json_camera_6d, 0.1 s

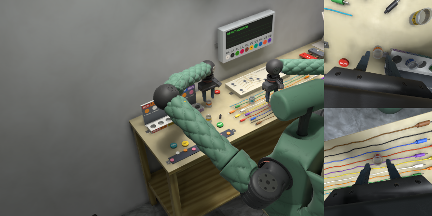R 626 -56 1942, 12 79 60, -88 37 -31, 45. L 279 -61 2025, 12 79 60, -88 37 -31, 45. Base. Camera 1279, -12 -79 -61
{"right": {"position": [0.626, -0.056, 1.942], "rotation": [0.466, 0.492, -0.735, -0.877, 0.369, -0.308], "gripper": 0.045}, "left": {"position": [0.279, -0.061, 2.025], "rotation": [0.467, 0.491, -0.736, -0.876, 0.371, -0.308], "gripper": 0.045}, "base": [0.000, 0.000, 0.000]}

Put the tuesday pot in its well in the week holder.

{"right": {"position": [0.628, -0.053, 1.944], "rotation": [0.466, 0.492, -0.735, -0.876, 0.372, -0.307], "gripper": 0.045}, "left": {"position": [0.279, -0.061, 2.025], "rotation": [0.467, 0.490, -0.736, -0.876, 0.370, -0.309], "gripper": 0.045}, "base": [0.000, 0.000, 0.000]}
